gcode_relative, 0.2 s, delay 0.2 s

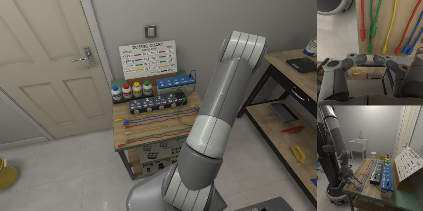R 360 -449 821, -1 -15 -99, 97 -24 2, 15, tips 0 -20 158, 30 125 157, 0 18 160, -30 125 157. Base. Head -28 50. Camera 8 121 1664, 57 -30 -77, -46 -89 0

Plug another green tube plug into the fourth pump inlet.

G91 G1 X1.0 Y5.3 Z-14.2 A0.0 B0.0 C0.7 S15.1
